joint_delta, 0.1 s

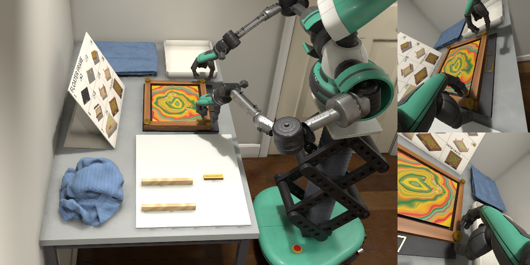R joints 84 85 -96 118 43 -56 71, 481 -376 65, 0 0 -100, 94 -35 0, 38, tips 14 20 125, 24 73 125, 6 73 125, -10 40 66, -21 39 60. L joints 80 24 -88 94 61 -51 21, 496 -84 66, -1 0 -100, -58 82 0, 38, tips 15 -20 124, 24 -73 125, 7 -73 125, -10 -40 66, -21 -40 59. Torso joints 235. Base. Camera 820 1509 1300, -14 -76 -63, -99 12 7

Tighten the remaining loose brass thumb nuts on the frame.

R497498499498497503502499t500500500i500500500m500500500r500500500l501501500 L498499499498498502500501t500500500i500500500m500500500r500500499l500500500 B500500500
